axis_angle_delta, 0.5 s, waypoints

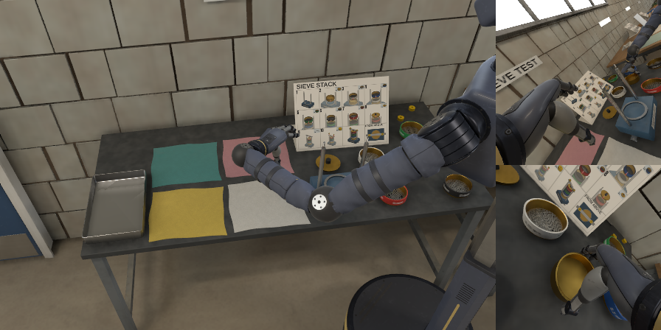R 315 -330 34, 0 0 -100, 87 -49 0, 96, tips 15 -19 119, 21 111 122, 4 110 124, -12 110 120, -28 107 100. L 552 205 331, 2 -57 -82, -3 82 -58, 96, tips 15 12 123, 21 -106 124, 4 -106 125, -13 -107 122, -28 -104 102. Base. Camera -143 1088 1324, 51 -51 -69, -73 -69 -3

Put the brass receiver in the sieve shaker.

right gripper: 9.2; thumb: 0.0 0.5 0.3; index: 0.0 -0.5 0.2; middle: 0.0 -0.9 0.2; ring: 0.0 -0.9 0.2; little: 0.0 -0.5 0.3
left position: 0.0 0.0 0.0
base: 0.0 0.0 0.0
